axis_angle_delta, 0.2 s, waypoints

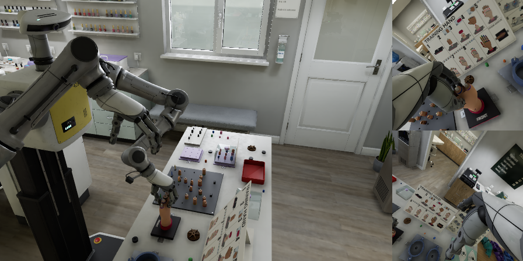R 514 -260 573, 0 0 -100, 100 0 0, 104, tips 9 -10 133, 25 112 135, 7 113 135, -11 113 131. L 496 -36 142, 2 1 -100, -100 -6 -2, 23, tips 15 -30 134, 26 -69 136, 7 -70 135, -11 -46 60. Base. Camera 811 -812 951, -20 85 -49, 97 24 1

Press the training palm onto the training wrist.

right position: 0.0 0.0 0.0; rotation: -0.38 -0.92 -0.05 0.1
left position: 0.0 0.0 0.1; gripper: 4.0; thumb: -0.1 0.8 0.0; index: 0.0 -1.0 0.0; middle: 0.0 -0.9 0.0; ring: 0.0 0.1 0.7
base: 0.0 0.0 0.0
